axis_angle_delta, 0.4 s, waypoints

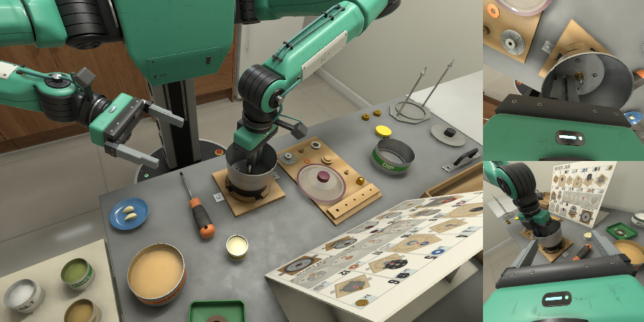R 507 -168 183, 63 73 -26, 76 -65 0, 110. L 537 25 63, 0 1 -100, 42 -91 -1, 8. Base. Camera 906 -230 550, -58 35 -74, 46 89 6

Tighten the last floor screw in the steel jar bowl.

right position: 0.0 0.0 0.0
left position: 0.1 -0.1 -0.1; rotation: -0.01 0.00 -1.00 52.9; gripper: 0.0
